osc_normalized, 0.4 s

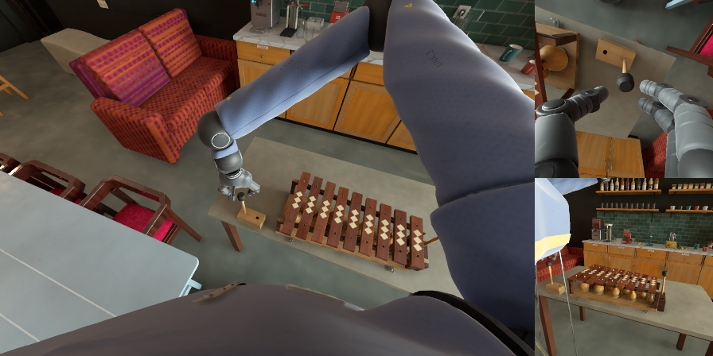R 533 129 253, 19 0 -98, 7 100 1, 47, tips 0 -36 176, 15 34 178, -15 35 178. Base. Camera 130 1 928, 57 3 -82, 5 -100 0

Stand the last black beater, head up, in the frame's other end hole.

[0.006, -0.003, -0.156, 0.000, 0.000, 0.000, 0.38, 0.000, 0.000, 0.000, 0.000, 0.000, 0.000, 0.000, 0.000, 0.000, 0.000, 0.000, 0.000]
